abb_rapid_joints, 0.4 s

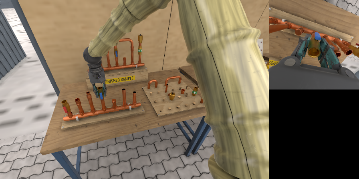R joints 138 0 30 95 -26 -51 38, 748 36 191, 0 0 -100, -4 100 0, 32. Torso joints 599. Base. Head -14 37. Camera 135 -21 650, 78 -19 -60, -24 -97 0
MoveAbsJ [138.3,0.3,30.2,94.9,-26.0,-50.7,38.0], vmax, fine, tool0;
g_MoveTo 32.2;
Set_torso [598.9];
Set_base [0.0,0.0,0.0];
Set_head [-13.9,36.9];

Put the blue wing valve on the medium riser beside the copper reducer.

MoveAbsJ [137.2,-0.3,29.6,95.2,-26.3,-49.0,38.1], vmax, fine, tool0;
g_MoveTo 0.1;
Set_head [-13.9,37.0];
